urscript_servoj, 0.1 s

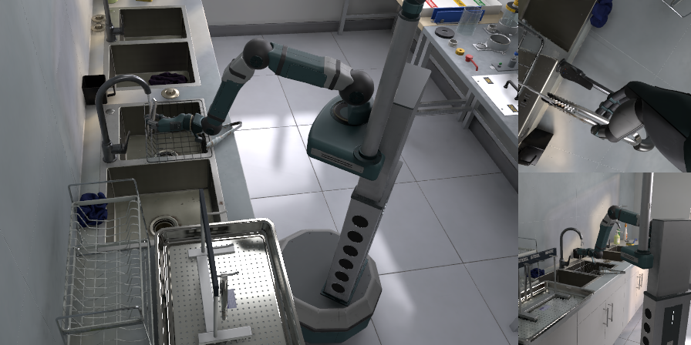R joints -20 70 91 -70 -77, 743 216 166, 95 -28 -15, 30 94 18, 19, tips 16 27 125, 24 60 126, 7 62 126. Torso joints 772. Base. Camera -214 1374 1376, 28 -65 -71, -89 -45 7
servoj([-0.3472, 1.2197, 1.5899, -1.2244, -1.3356])
rq_move(205)
set_thumb([0.016, 0.027, 0.125])
set_index([0.024, 0.060, 0.126])
set_middle([0.007, 0.062, 0.126])
set_torso([0.772])
set_base([0.000, 0.000, 0.0000])

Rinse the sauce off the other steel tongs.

servoj([-0.3468, 1.2239, 1.5828, -1.2250, -1.3438])
rq_move(245)
set_thumb([0.016, 0.031, 0.124])
set_index([0.024, 0.058, 0.125])
set_middle([0.007, 0.060, 0.125])
set_base([0.000, 0.000, -0.0001])
